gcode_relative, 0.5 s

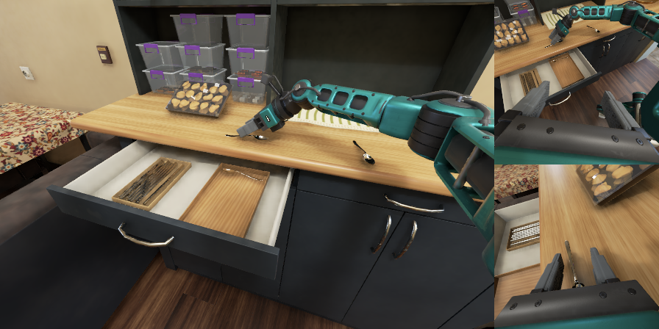R 678 -317 950, 63 49 -60, 61 -79 0, 49. L 383 96 1194, 22 -75 -63, -97 -17 -14, 94. Camera 119 -39 1242, 74 -37 -57, -45 -89 0

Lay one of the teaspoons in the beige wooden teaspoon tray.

T1 G91 G1 X4.6 Y3.0 Z-8.0 A0.0 B0.0 C0.0 S9.3
T2 G91 G1 X0.0 Y0.1 Z0.0
